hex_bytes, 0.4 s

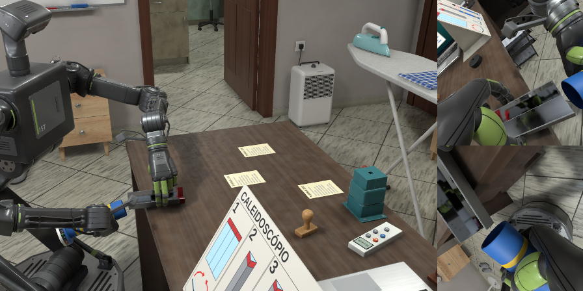R -354 806 1211, -41 3 91, 28 96 10, 14, tips 16 32 122, 21 62 124, 4 61 122, -12 59 119, -28 72 109. L -183 762 1220, -1 100 5, -31 -5 95, 64, tips 15 -7 124, 24 -86 125, 6 -86 125, -10 -41 66, -21 -39 60. Base. Camera 796, 0 44 90, 100 0 0

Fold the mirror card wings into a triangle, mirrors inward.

800800800800800800FFF8008008008008008008008008008008008008008008007F981E7DB7EE7E780098D80175780280089F7FE8008997FF800800800800800800800800800
